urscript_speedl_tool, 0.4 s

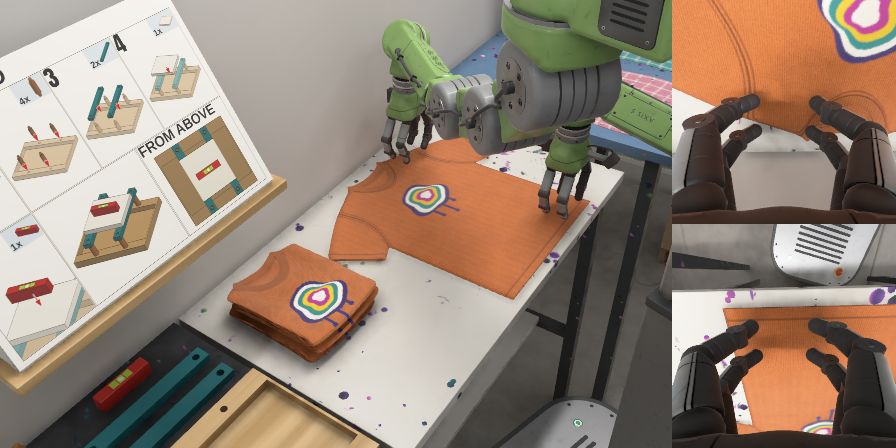R 371 894 1122, 0 100 0, -61 0 -79, 50, tips 18 -33 147, 18 33 147, -18 33 147, -18 -33 147. L 87 893 1339, 0 100 -1, -64 -1 -77, 50, tips 18 33 147, 18 -33 147, -18 -33 147, -18 33 147. Base. Camera 1735, -5 63 77, 100 8 0

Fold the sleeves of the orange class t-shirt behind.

speedl(in_tool([0.002, 0.000, 0.003, 0.00, 0.00, 0.00]), a=5) # right
rq_move(154) # right
set_thumb([0.000, 0.000, 0.000]) # right
set_index([0.000, 0.000, 0.000]) # right
set_middle([0.000, 0.000, 0.000]) # right
set_ring([0.000, 0.000, 0.000]) # right
speedl(in_tool([0.000, -0.004, 0.005, 0.01, 0.00, -0.02]), a=5) # left
rq_move(154) # left
set_thumb([0.000, 0.000, 0.000]) # left
set_index([0.000, 0.000, 0.000]) # left
set_middle([0.000, 0.000, 0.000]) # left
set_ring([0.000, 0.000, 0.000]) # left
set_base([0.000, 0.000, 0.000])
